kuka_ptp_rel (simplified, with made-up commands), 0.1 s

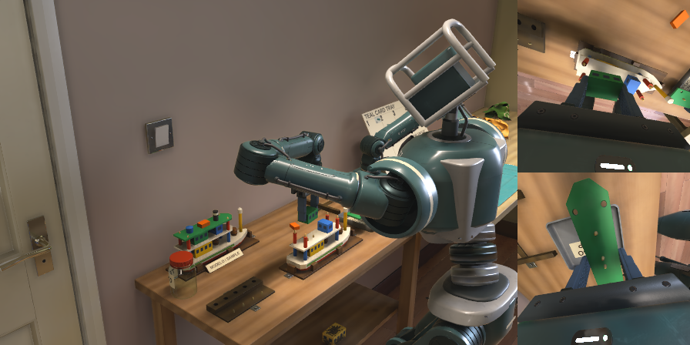R joints 110 51 -123 127 -91 69 -17, 357 -198 71, 1 -1 -100, -100 1 -1, 51. L joints 110 38 -104 121 102 -81 86, 364 119 160, 1 1 -100, 10 -99 -1, 52. Torso joints 352. Base. Camera -479 1213 817, 64 -68 -36, -73 -68 -2

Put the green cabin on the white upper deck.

R: PTP_REL {A1 -0.03, A2 -0.03, A3 -0.01, A4 0.02, A5 -0.06, A6 -0.02, A7 0.07}
R: GRIP(41.0)
L: PTP_REL {A1 -1.44, A2 -0.10, A3 -0.87, A4 0.87, A5 -2.13, A6 1.16, A7 -1.19}
L: GRIP(42.4)
